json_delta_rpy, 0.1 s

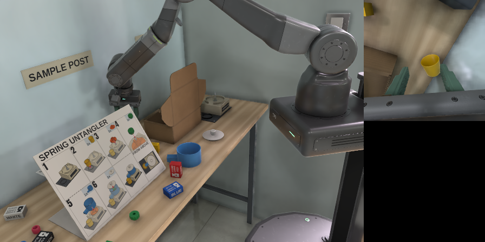R 671 -297 834, 5 -19 -98, 98 -19 9, 58. Base. Camera 556 774 1321, -8 -89 -44, -99 12 -7

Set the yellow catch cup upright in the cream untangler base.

{"arm": {"position": {"x": 2.3, "y": -2.8, "z": -1.4}, "rotation": {"roll": -1.8, "pitch": -0.9, "yaw": 3.1}}}
